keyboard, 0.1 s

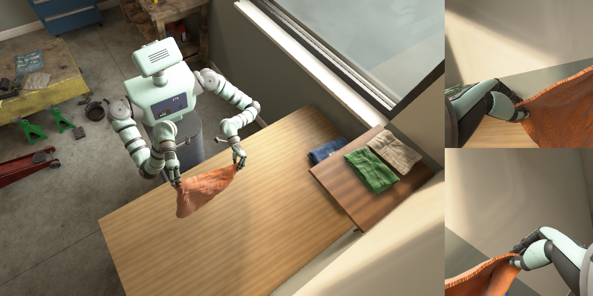R -139 802 296, 16 69 -71, 16 -72 -67, 0, tips 11 31 105, 19 43 106, 1 42 106. L 100 1032 459, -10 73 -68, -76 38 53, 0, tips 13 -29 106, 17 -43 106, 7 -41 106. Base. Camera 1342, 2 88 48, 100 -3 0

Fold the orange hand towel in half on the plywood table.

R> f8 w1 i1 q1 j1 L> d9 r3 w5 i2 l1 x1
